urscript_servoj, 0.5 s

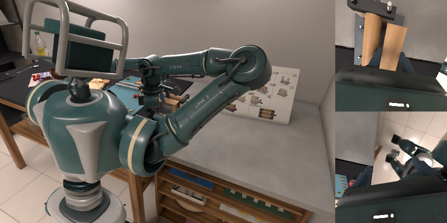R joints 152 40 -104 140 -38 76 -35, 200 -120 1133, 0 -1 -100, -84 -54 0, 110. L joints 96 19 -95 68 -74 77 -41, 567 49 1008, 1 -27 -96, -100 -4 0, 47. Torso joints 405. Base. Camera -325 -495 1573, 73 44 -52, 51 -86 0
servoj([2.6516, 0.6972, -1.8217, 2.4457, -0.6599, 1.3313, -0.6194]) # right
rq_move(0) # right
servoj([1.6768, 0.3403, -1.6604, 1.1806, -1.2840, 1.3488, -0.7181]) # left
rq_move(146) # left
set_torso([0.405])
set_base([0.000, 0.000, 0.0000])

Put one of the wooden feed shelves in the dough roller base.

servoj([1.6634, 0.3447, -1.6649, 1.1886, -1.2930, 1.3347, -0.7170]) # left
rq_move(169) # left
